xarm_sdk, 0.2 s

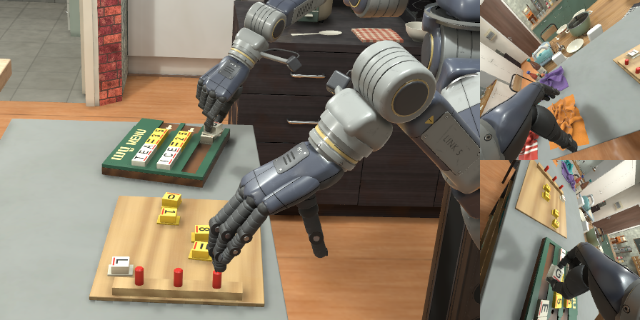R 401 -220 92, 25 -17 -95, 59 81 1, 13, tips 15 27 124, 15 64 125, 7 44 63, -10 43 56, -22 42 51. L 428 549 249, 0 0 -100, -100 0 0, 96, tips 15 12 123, 21 -106 124, 4 -106 125, -13 -107 122, -28 -104 102. Base. Camera 596 1319 716, -15 -90 -41, -99 14 5
right.set_servo_cartesian([401.5, -219.7, 92.0, 179.2, 17.8, 143.5])
right.set_gripper_position(113)
right.move_thumb(15.2, 26.5, 123.8)
right.move_index(15.1, 64.2, 125.2)
right.move_middle(6.9, 44.4, 62.9)
right.move_ring(-10.4, 43.1, 55.7)
right.move_little(-22.1, 42.2, 50.9)
left.set_servo_cartesian([428.3, 548.5, 248.5, 179.9, -0.1, -90.0])
left.set_gripper_position(850)
left.move_thumb(15.1, 12.0, 123.1)
left.move_index(21.1, -105.7, 124.2)
left.move_middle(4.0, -106.2, 125.3)
left.move_ring(-12.5, -106.9, 121.5)
left.move_little(-28.1, -104.4, 102.2)
base.move(0.0, 0.0, 0.0)

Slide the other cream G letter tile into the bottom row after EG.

right.set_servo_cartesian([398.1, -250.2, 91.2, 179.3, 18.3, 127.1])
right.set_gripper_position(0)
right.move_thumb(16.2, 40.1, 120.0)
right.move_index(16.9, 51.5, 121.9)
right.move_middle(6.9, 44.5, 63.0)
right.move_ring(-10.6, 43.3, 55.5)
right.move_little(-21.4, 41.4, 50.7)
left.set_servo_cartesian([428.1, 548.4, 248.6, 179.9, -0.1, -90.0])
base.move(-0.1, -0.1, 0.0)
